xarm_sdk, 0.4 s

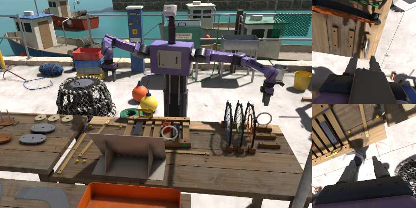R 488 -353 345, 0 1 -100, -1 -100 -1, 50. L 366 739 237, 0 0 -100, -98 -18 0, 38. Base. Camera 2028 508 1033, -84 -28 -46, -30 95 -2
right.set_servo_cartesian([487.8, -352.6, 345.5, -179.7, 0.0, -0.6])
right.set_gripper_position(451)
left.set_servo_cartesian([365.9, 738.7, 236.9, 179.9, -0.2, -79.8])
left.set_gripper_position(342)
base.move(0.0, 0.0, 0.0)

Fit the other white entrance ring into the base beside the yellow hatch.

right.set_servo_cartesian([487.9, -352.8, 345.3, -179.7, 0.0, -0.6])
left.set_servo_cartesian([347.8, 756.3, 197.2, 179.8, 0.3, -79.9])
